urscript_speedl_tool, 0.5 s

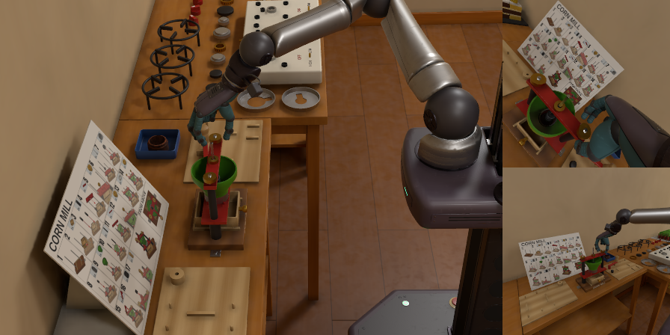R -140 1076 1448, 0 100 0, -98 0 -21, 39, tips 15 20 125, 24 74 125, 6 74 126, -10 41 66, -21 39 60. Base. Camera 1279, -3 63 78, 100 5 0

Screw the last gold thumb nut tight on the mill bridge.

speedl(in_tool([-0.007, -0.003, 0.001, 0.00, 0.00, -0.47]), a=5)
rq_move(186)
set_thumb([0.000, 0.015, 0.000])
set_index([0.000, -0.016, 0.000])
set_middle([0.001, -0.017, 0.000])
set_ring([0.000, 0.000, 0.000])
set_little([0.000, 0.000, 0.000])
set_base([0.000, 0.000, 0.000])
